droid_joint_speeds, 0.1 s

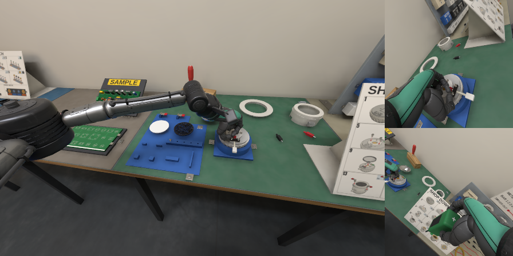R joints 146 82 -74 86 97 -110 -1, 405 -477 1195, 0 2 -100, 98 18 0, 37, tips 16 18 124, 24 70 125, 6 70 126, -10 43 56, -22 42 51. L joints 99 34 -88 100 75 -49 26, 555 -40 852, -3 -13 -99, -70 71 -7, 0, tips 18 -36 106, 19 -53 109, 7 -44 66, -10 -41 60, -22 -41 54. Torso joints 153. Base. Head 11 27. Camera 199 16 1199, 74 16 -66, 18 -98 -5

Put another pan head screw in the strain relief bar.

[0.00, 0.00, 0.00, 0.00, 0.00, 0.00, 0.00, 0.77, 0.000, 0.000, 0.000, 0.000, 0.000, 0.000, 0.000, 0.000, 0.000, 0.000, 0.000, 0.000, 0.000, 0.000, 0.000, -0.01, -0.01, 0.00, 0.00, -0.01, 0.00, 0.00, 1.00, 0.000, 0.000, 0.000, 0.005, 0.004, -0.010, 0.000, 0.000, 0.000, 0.002, -0.013, -0.009, 0.000, 0.000, 0.000, 0.000, 0.000, 0.000, 0.00, 0.00, 0.00]
